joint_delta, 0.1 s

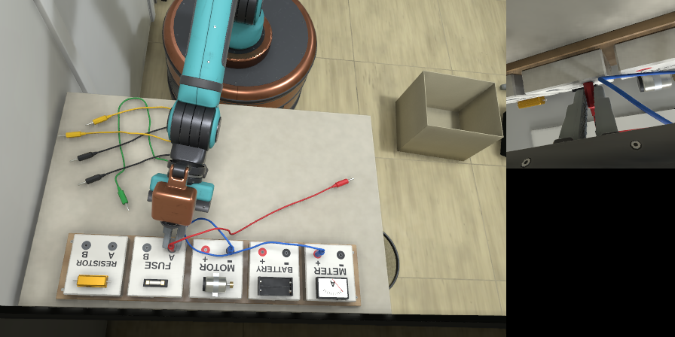R joints -13 11 111 1 -3 -1, 886 184 61, 86 19 -48, -22 98 0, 10. Camera 983 293 789, -38 -3 -92, -37 92 12

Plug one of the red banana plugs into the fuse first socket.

R500500500500501500515
